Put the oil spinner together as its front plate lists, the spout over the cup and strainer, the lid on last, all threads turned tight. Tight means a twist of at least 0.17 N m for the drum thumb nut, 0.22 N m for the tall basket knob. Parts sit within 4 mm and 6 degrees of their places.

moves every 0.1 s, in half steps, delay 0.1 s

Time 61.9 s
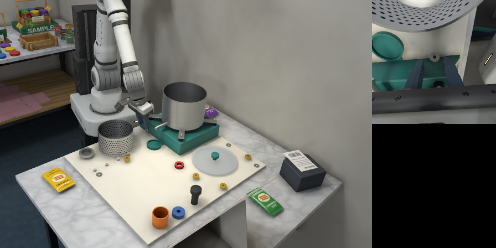C533 R474704552518597517432500573034e431579596

hold
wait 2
R502500498
hold
R502500500
hold
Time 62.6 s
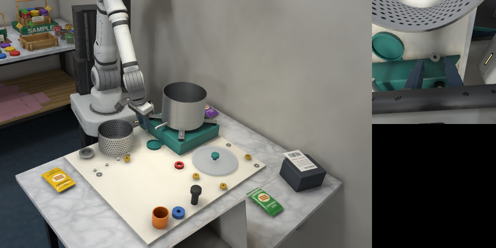C533 R474704552518597517432500574034e432579596

hold
R502516502
R504532504
R503536506
R502530504
R502522504
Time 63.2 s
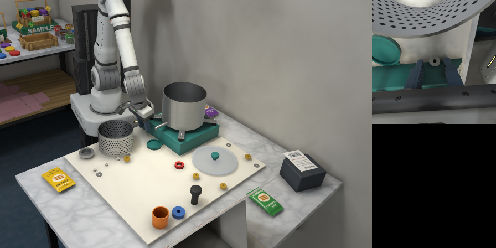C533 R475710553518597517432500574034e434580592

R504518502
R502510502
R500504500
hold
hold
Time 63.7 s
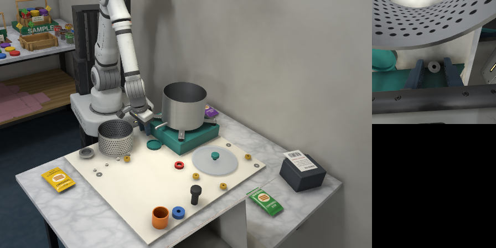C533 R475714554518597517432500574034e436580589

R500500500500500500481
hold
hold
hold
hold
hold
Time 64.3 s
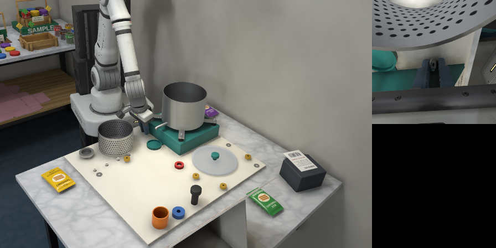C533 R475714554518597517432500574015e436580589

hold
hold
R500500498496500504521
R502500496493500509500
R504500496488500513500
R505500494486500513500
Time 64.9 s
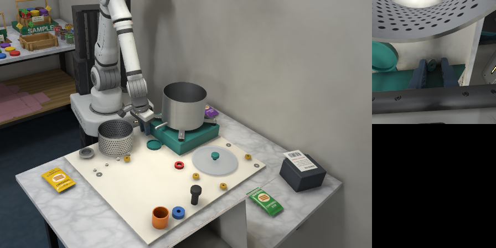C533 R475714553514598513432499574029e437580590

R504500496486500515500
R505502494486500517500
R505502494486500515500
R502500496491500509500
R500500500496500504500
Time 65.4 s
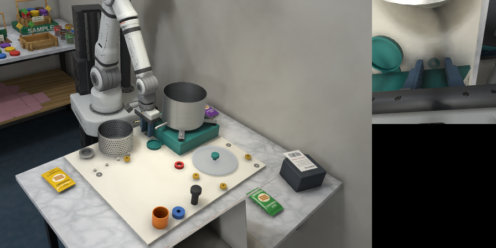C533 R477714552501600501432500574036e439580592

R500500500
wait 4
R498502502
hold
hold
hold
R500500500500500502510
R502498498
R505498494
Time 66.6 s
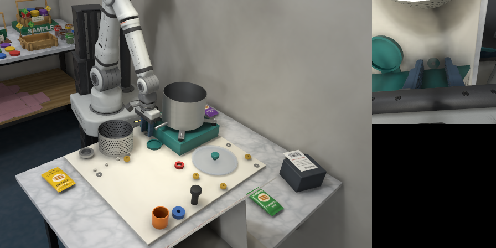C533 R476714552500600500433500574036e439580592

R505498493
R507500493
R507500493
hold
R500502498
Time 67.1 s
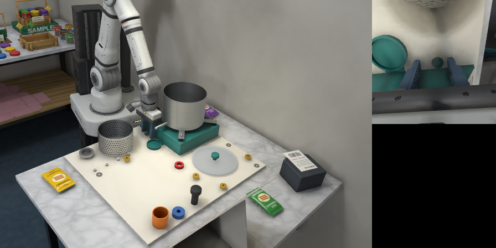C533 R478714551499600500432499574046e440581591

hold
hold
hold
hold
R500502500
R500506500
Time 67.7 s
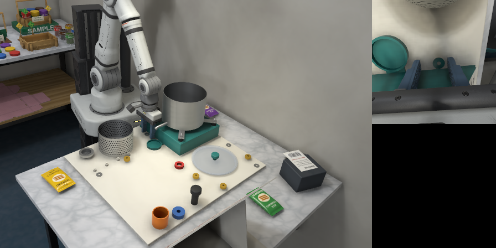C533 R478714550499600500432500574046e441581591

R500508502
R500508502
R500500500
hold
hold
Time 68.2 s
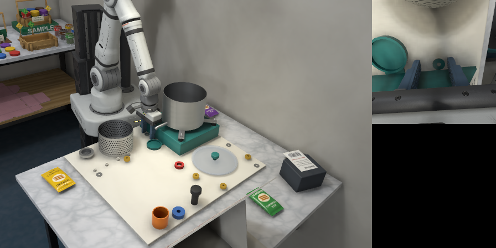C533 R478715550500600500432500574046e441581590

hold
hold
hold
R500500500500500500469
hold
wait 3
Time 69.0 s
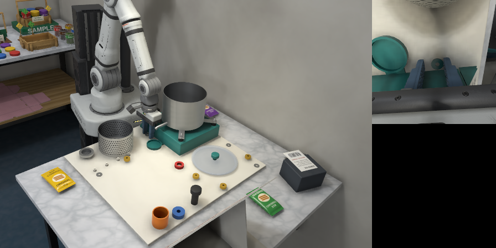C533 R478715550500600500432500574028e441581590

hold
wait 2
R498494500
R496486498
R494470495
R494452495
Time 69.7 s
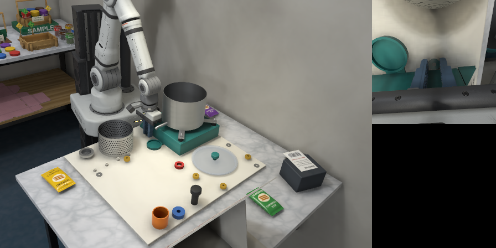C533 R478714550499600500433500574020e440581591

R496424498
R498402498
R502392504500508498500
R507396513502520498500
R511418525504544496500
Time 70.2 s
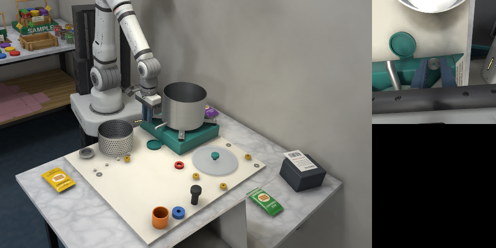C533 R477696549500600500433500574020e428578605

R512448534505564494500
R508478537503574492500
R506498535503574490500
R505518527503562492500
R504528519501544494500
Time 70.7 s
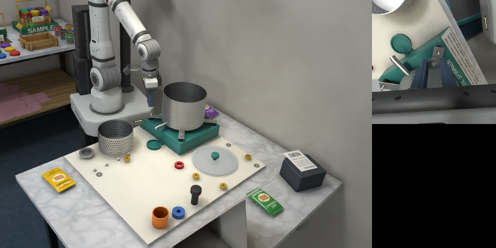C533 R479681558507600501483501598020e418578615

R503520508500524498500
R500506504
hold
hold
hold
